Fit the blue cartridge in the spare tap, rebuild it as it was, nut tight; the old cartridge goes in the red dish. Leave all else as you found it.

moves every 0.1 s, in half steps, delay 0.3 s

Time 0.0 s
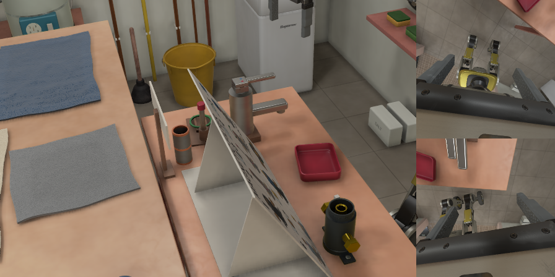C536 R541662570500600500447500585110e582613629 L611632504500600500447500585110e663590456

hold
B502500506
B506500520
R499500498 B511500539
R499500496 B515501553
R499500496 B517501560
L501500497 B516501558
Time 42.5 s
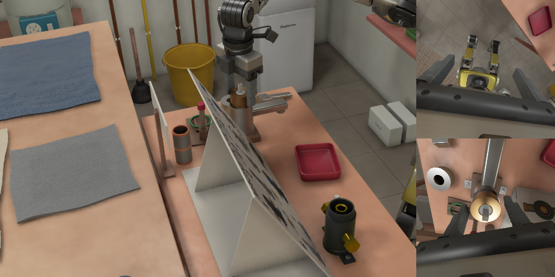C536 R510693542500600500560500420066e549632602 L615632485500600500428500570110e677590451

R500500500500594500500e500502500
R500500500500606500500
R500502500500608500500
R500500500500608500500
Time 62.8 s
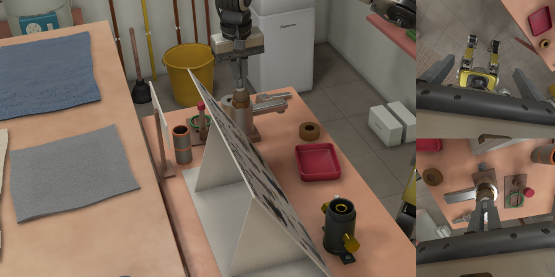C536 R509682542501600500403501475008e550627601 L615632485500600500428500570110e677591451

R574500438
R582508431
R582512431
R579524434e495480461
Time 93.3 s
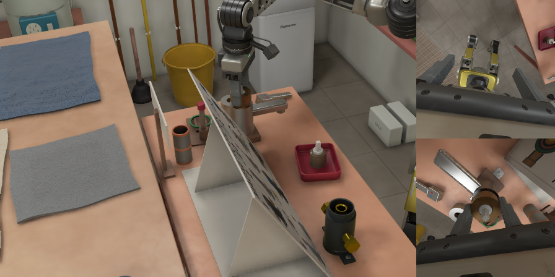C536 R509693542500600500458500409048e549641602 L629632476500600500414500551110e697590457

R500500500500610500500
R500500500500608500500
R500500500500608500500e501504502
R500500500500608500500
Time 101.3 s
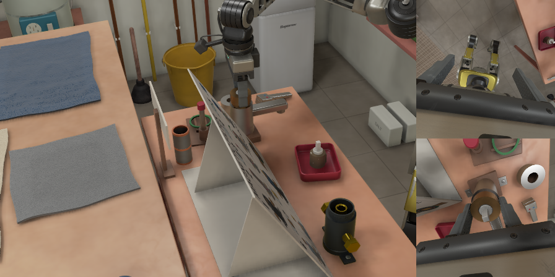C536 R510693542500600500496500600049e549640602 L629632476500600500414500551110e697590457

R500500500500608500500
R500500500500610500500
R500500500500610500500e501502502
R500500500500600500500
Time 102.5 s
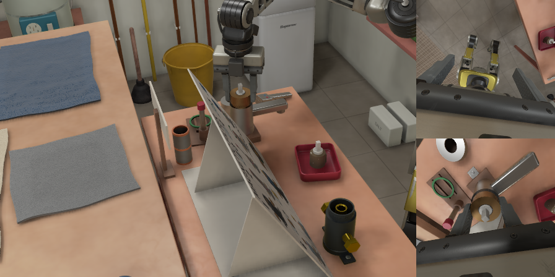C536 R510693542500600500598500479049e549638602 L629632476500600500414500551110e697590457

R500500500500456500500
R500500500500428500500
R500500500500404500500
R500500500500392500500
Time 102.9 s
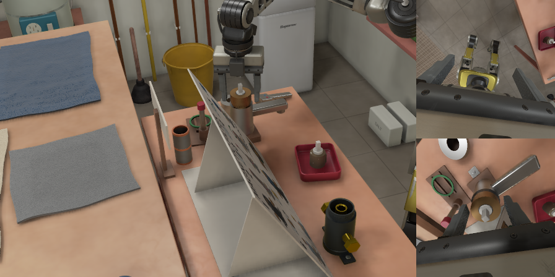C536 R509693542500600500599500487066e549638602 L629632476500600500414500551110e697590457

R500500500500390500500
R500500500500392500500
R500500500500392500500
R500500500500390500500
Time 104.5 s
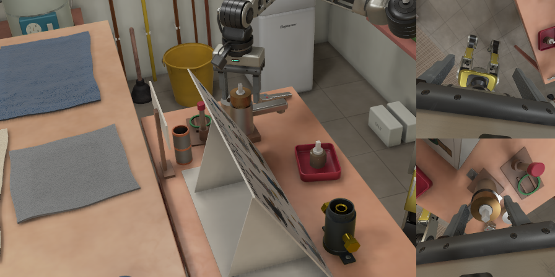C536 R510693542500600500403500523066e549640602 L629632476500600500414500551110e697590457

R500502500500390500500
R500500500500390500500
R500500500500394500500
R500500500500410500500
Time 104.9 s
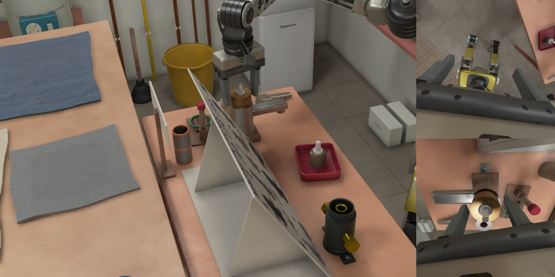C536 R509693542500600500416500446066e549641602 L629632476500600500414500551110e697590457

R500500500500430500500e497510499
R500500500500460500500
hold
R500500500500498500500
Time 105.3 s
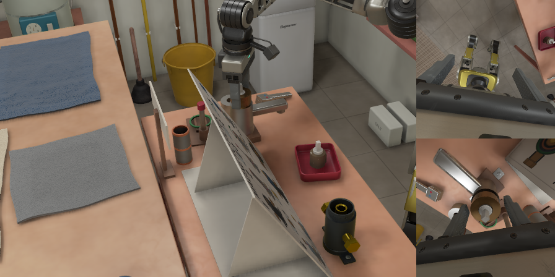C536 R509693542500600500475500403066e549641602 L629632476500600500414500551110e697590457

hold
hold
R500500500500500500460
R500500500500500500460
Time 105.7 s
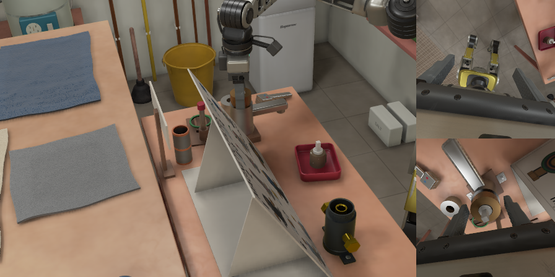C536 R510693542500600500493500400066e549642602 L629632476500600500414500551110e697590457

R500500500500500500460
R500500500500500500490
R500500500500504500490
R500500500500526500490
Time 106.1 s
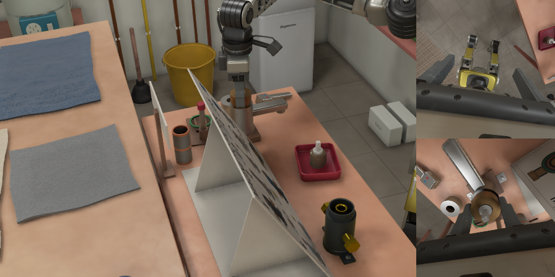C536 R510693542500600500493500400049e549642602 L629632477500600500414500551110e697590457

R500500500500554500500
R500500500500582500500
R500500500500600500500
R500500500500608500500
R500500500500608500500
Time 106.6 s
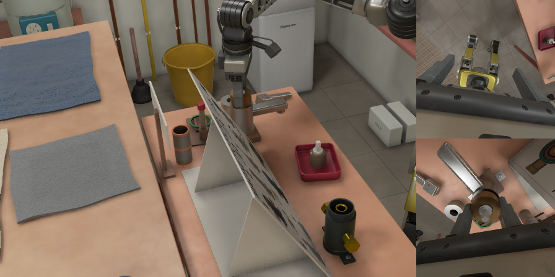C536 R510693542500600500474500404049e549642602 L629632476500600500414500551110e697590457

R500500500500608500500
R500500500500610500500
R500500500500610500500
R500500500500610500500
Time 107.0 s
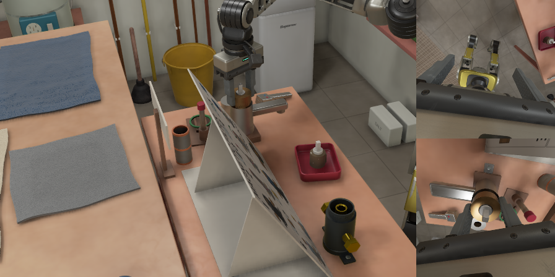C536 R510693542500600500415500448049e549641602 L629632476500600500414500551110e697590457

R500500500500610500500
R500500500500610500500e497506497
R500500500500610500500
R500500500500608500500
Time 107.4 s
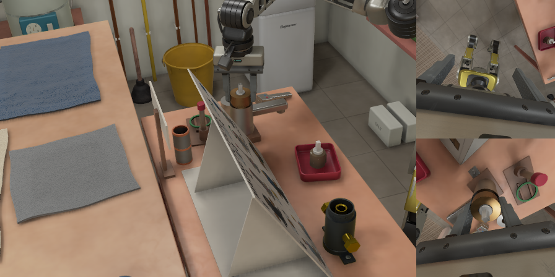C536 R510693542500600500403500525049e549640602 L629632476500600500414500551110e697590457

R500500500500608500500
R500500500500610500500
R500500500500610500500
R500500500500608500500
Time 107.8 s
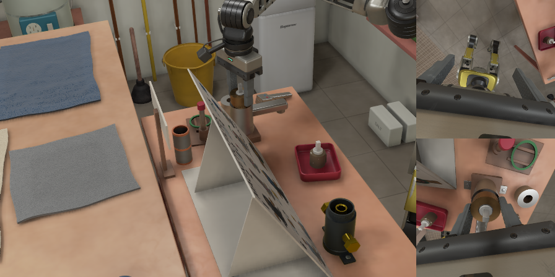C536 R510693542500600500450500587049e549640602 L629632476500600500414500551110e697590457

R500500500500592500500
R500500500500574500500
R500500500500558500500
R500500500500548500500
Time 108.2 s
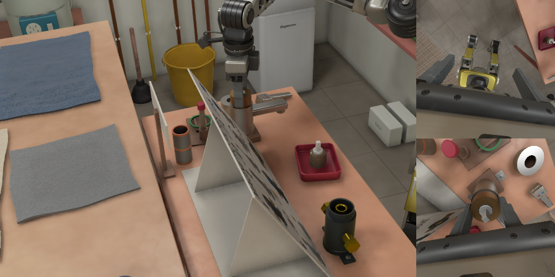C536 R510693542500600500527500596049e549639602 L629632476500600500414500551110e697590457

R500500500500546500500
R500500500500548500500
R500500500500550500500
R500500500500548500500
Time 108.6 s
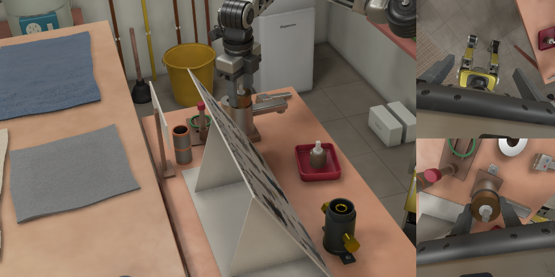C536 R510693542500600500566500575049e549639602 L629632476500600500414500551110e697590457

R500500500500532500500
hold
hold
R500500500500506500525
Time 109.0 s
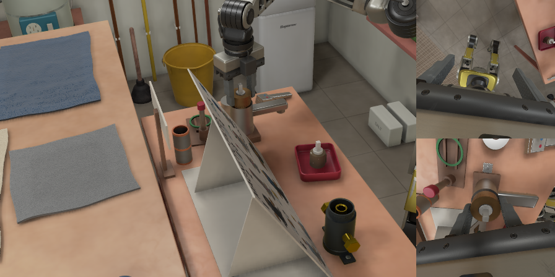C536 R510693542500600500585500553050e549638602 L629632476500600500414500551110e697590457

hold
hold
hold
hold
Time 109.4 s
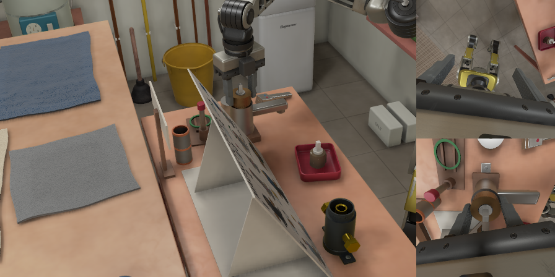C536 R510693542500600500588500548067e549638602 L629632476500600500414500551110e697590457

hold
R500474500500500500506
R499446503500496500500
R497430514500476500500e501506504
R494434533500452500500
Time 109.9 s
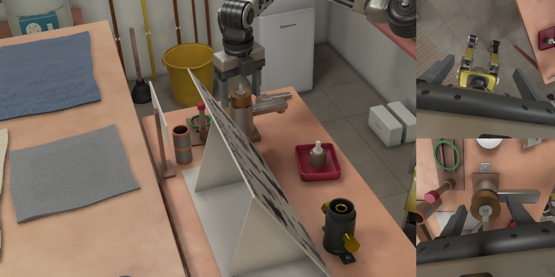C536 R510693542500600500589500546074e549638602 L629632476500600500414500551110e697590457

R489460558500428500500
R487490581500414500500
R487524585500408500500
R485548577500408500500
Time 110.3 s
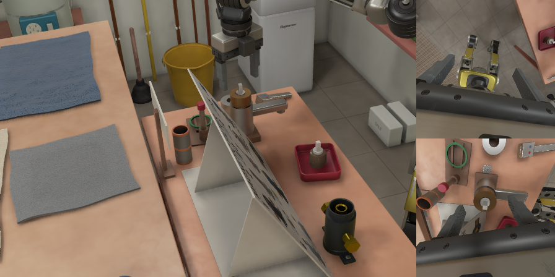C536 R509681545500600500579500561080e550638603 L629632476500600500414500551110e697590457

R486568562500406500500
R490578549502406499500
R493586537503408501500
R497586525501412502500
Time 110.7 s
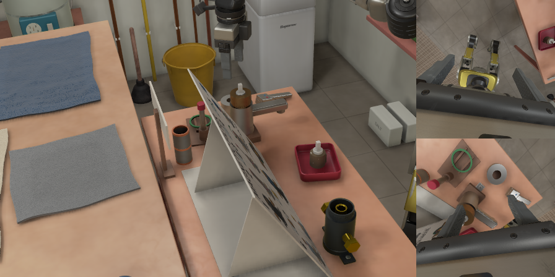C536 R506684561500600500527500596080e559634611 L629632477500600500414500551110e697590457

R499574513500428500500
R500556504500448500500
R498530501500472500500
hold
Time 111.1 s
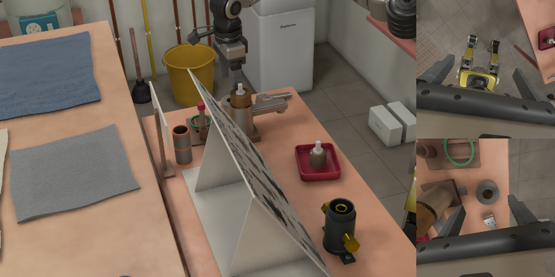C536 R504702570500600500461500592080e561635613 L629632476500600500414500551110e697590457

R500500500
hold
R500502500
R500516500
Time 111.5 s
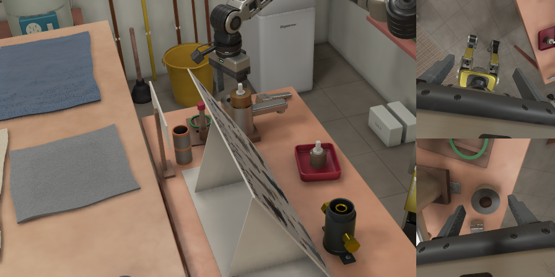C536 R504709571500600500440500580080e560637612 L629632476500600500414500551110e697590457

R500532500
R500540500
R500538500
R500524500
Re501506502
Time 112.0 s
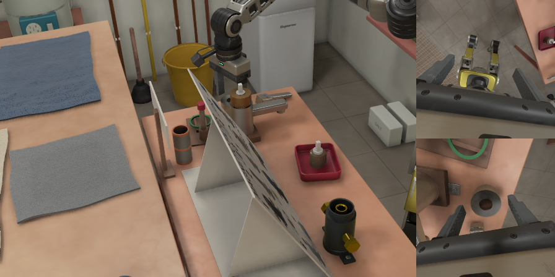C536 R504713570500600500440500580080e559637612 L629632476500600500414500551110e697590457

hold
hold
R500500500500500500460
R500500500500500500460
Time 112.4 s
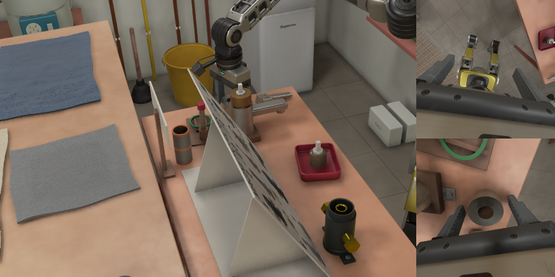C536 R504718571500600500440500580080e558638611 L629632476500600500414500551110e697590457

R500500500500500500460
R500500500500500500490
R500500500500500500490
R500500500500500500490
